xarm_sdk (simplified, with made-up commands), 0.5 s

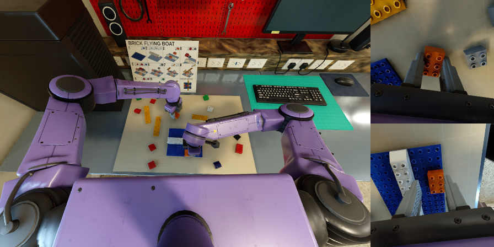R 277 -40 76, 0 0 -100, -100 1 0, 41. L 504 53 41, 0 0 -100, 83 -56 0, 30. Base. Head -1 63. Camera 114 0 684, 45 -1 -89, -2 -100 0
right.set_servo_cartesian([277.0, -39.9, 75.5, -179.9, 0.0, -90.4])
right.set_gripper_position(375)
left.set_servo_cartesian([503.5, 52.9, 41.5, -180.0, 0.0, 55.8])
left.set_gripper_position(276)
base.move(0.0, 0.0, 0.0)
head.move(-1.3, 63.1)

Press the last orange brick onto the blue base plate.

right.set_servo_cartesian([317.6, -167.8, 75.8, -180.2, 0.3, -71.1])
right.set_gripper_position(429)
left.set_servo_cartesian([424.3, -12.1, 61.1, -180.2, -0.1, 78.8])
left.set_gripper_position(1)
head.move(-1.2, 63.0)
